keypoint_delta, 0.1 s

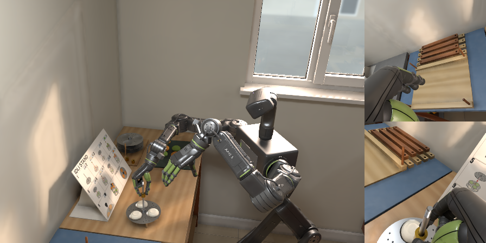R -151 1053 1338, 15 91 -40, -94 1 -34, 6, tips 16 31 124, 16 61 126, 7 44 67, -10 42 59, -22 40 54. L 16 771 1079, 0 100 0, 94 0 33, 96, tips 15 12 123, 21 -106 124, 4 -106 125, -13 -107 122, -28 -104 102. Base. Camera 1194, 1 45 89, 100 -3 0

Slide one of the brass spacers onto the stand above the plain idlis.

R501538499494500498505500502t501507498i501494498m500500500r500500500l500500500 L500500500500501499500500499 B500500500
